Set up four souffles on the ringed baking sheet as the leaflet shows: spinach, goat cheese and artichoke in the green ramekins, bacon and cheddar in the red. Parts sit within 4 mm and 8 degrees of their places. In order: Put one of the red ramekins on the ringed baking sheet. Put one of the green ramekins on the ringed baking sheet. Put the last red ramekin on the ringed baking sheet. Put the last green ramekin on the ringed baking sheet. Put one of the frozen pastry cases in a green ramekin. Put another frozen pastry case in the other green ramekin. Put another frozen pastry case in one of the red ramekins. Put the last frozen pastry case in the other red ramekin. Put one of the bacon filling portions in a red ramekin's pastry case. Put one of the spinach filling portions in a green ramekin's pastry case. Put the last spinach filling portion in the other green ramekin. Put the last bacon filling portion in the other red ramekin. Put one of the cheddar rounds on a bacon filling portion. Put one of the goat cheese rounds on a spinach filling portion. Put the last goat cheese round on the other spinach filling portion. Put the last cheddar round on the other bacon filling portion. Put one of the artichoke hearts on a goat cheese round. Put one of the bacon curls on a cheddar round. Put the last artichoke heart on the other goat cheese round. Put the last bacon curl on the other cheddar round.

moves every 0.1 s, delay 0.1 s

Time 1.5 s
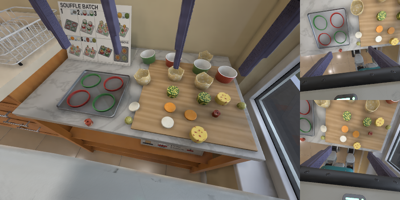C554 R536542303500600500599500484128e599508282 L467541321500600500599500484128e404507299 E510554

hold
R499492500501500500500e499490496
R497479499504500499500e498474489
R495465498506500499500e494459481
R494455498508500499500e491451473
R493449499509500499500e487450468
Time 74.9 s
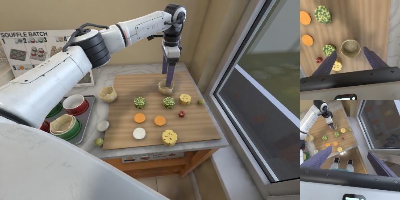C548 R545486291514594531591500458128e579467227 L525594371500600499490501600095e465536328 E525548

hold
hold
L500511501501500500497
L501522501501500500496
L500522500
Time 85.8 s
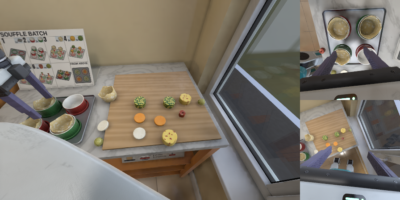C548 R545485291514594531591500458128e579466227 L405589325509600497475505597095e370528257 E525548

L542500532500492495500
L542500533500492495500
L542500533500492494500
L542499532500492494500
L542499532500492495500
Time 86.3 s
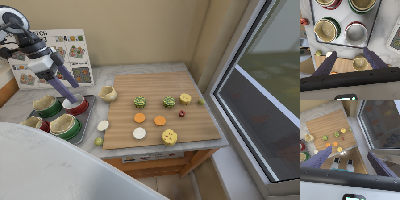C548 R545485291514594531591500458128e579466227 L428589343520598498461509592095e375533281 E525548

L542500532501492495500
L540500531501492495500
L531500525501494496500
L522500517501496497500
L511499509
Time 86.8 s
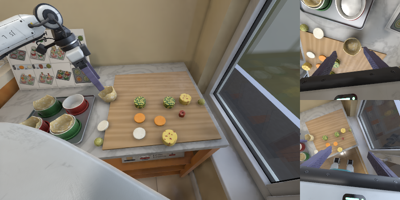C548 R545485291514594531591500458128e579466227 L447589357527596501451513586095e384538298 E525548

L503499503501499499500
L500500500
hold
hold
hold
hold
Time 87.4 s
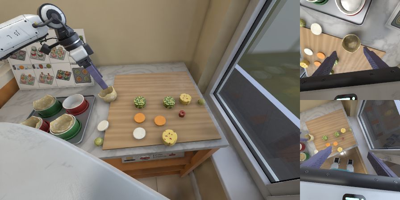C548 R545485291514594531591500458128e579467228 L448589358528596502450512586095e384538298 E525548

L499500499
hold
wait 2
L501512500500500501497
L501523500500500501496
L500527501500500501500
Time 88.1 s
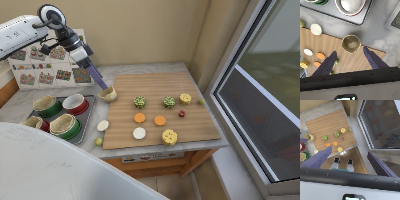C548 R545485291514594531591500458128e579467228 L448592358527596502450512586095e384539298 E525548

L500525501
L500521500
L500515500501500500497
L500507500
L500502500500500501497
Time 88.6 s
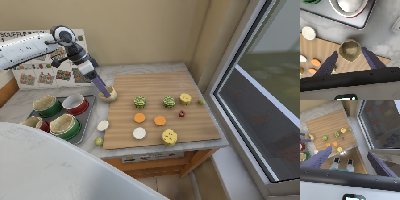C548 R545485291514594531591500458128e579467228 L448603358526596503450511586088e384540297 E525548

hold
L500500500500500500497
hold
L500500500500500500497
hold
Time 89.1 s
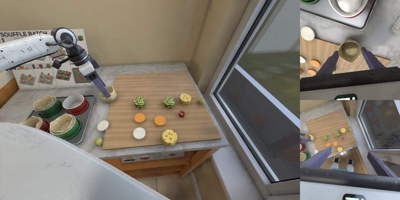C548 R545485291514594531591500458128e579467228 L448603358525597503450511586081e384540297 E525548

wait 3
L500500500500500500497
L500500500500500500496
L500500500500500500509
L500500500500500500497
hold
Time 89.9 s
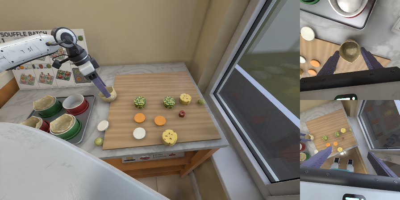C548 R545485291514594531591500458128e579467228 L448603358525597503450511586077e384540297 E525548

hold
L500500500500500500509
hold
L500500500500500500509
L500500500500500500509
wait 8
L500487500
L500473500500500500509
L500463500e500493502
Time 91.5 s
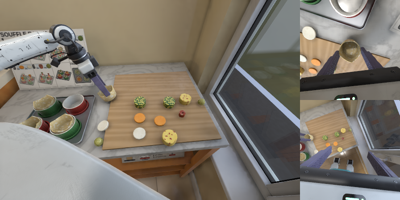C548 R545485291514594531591500458128e579467227 L448598358525597503450511586076e384539297 E525548

L498461499e501492505
L490463495499504502500
L479470490499508505500
L468482485500511507500
L461494482500514508500
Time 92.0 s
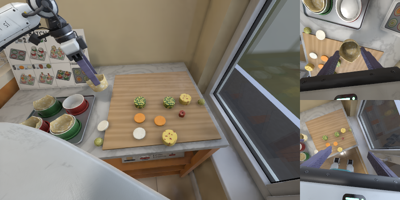C548 R545486291514594531591500458128e579467227 L439581354520598500458508591076e383536296 E525548

L457500481500515509500
L457501481501515509500
L458503482501516509500
L462507483501515508500
L473513488501510506500
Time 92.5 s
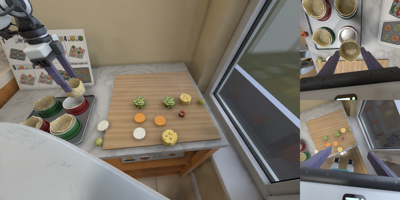C548 R545486291514594531591500458128e579467228 L417582344504600499485501599076e376534283 E525548

L485517493501505504500
L494512497
L498504500
hold
hold
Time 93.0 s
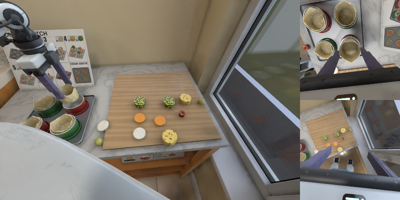C548 R545486291514594531591500458128e579467227 L412587342500600500490500599076e374533279 E525548

hold
hold
L501499500
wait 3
L500509500500501500500
L500518501
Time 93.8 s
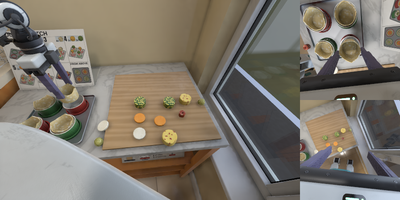C548 R545486291514594531591500458128e579467228 L413588342500600500490500600076e374533279 E525548

L500522500
L500522500
L500522500
L500520500
L500515500
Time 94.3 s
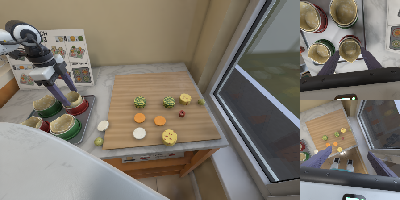C548 R545486291514594531591500458128e579467227 L413600342500600500491500600076e374532278 E525548

L499510500500500500514
L499505500500500500513
hold
hold
hold
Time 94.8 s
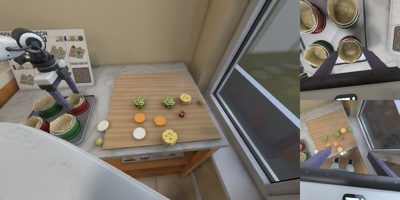C548 R545486291514594531591500458128e579467227 L413603342500600500491500600089e374532278 E525548

hold
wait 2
L504487500
L510475501500501500482
L526477502500503500500
L542485503500504500500
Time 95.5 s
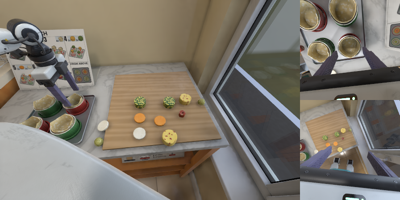C548 R545486291514594531591500458128e579467228 L418595343500600500493500600079e375533281 E525548

L551493503500505500500
L554498504500506500500
L555500504500506500500e524510540
L556500504500506500500e529508540
L555500503500506500500e532505538
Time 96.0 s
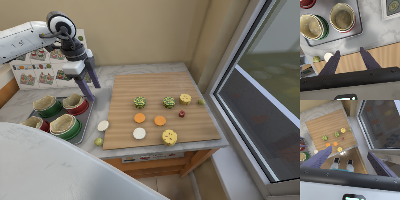C548 R545486291514594531591500458128e579467227 L448594345500600500503500600071e388539302 E525548

L555500504500506499500
L555500504500506499500
L555500504500506499500
L555501504500506499500
L555501504500506500500
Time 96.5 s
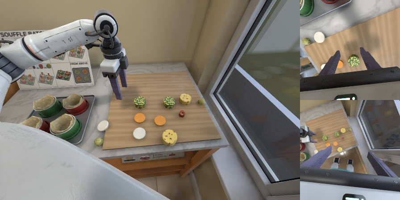C548 R545485291514594531591500458128e579466227 L478593347500600499515501599071e410542320 E525548

L555500503501506500500
L555500503501506499500
L555500504501506499500
L555500504500506499500
L555500504500506499500
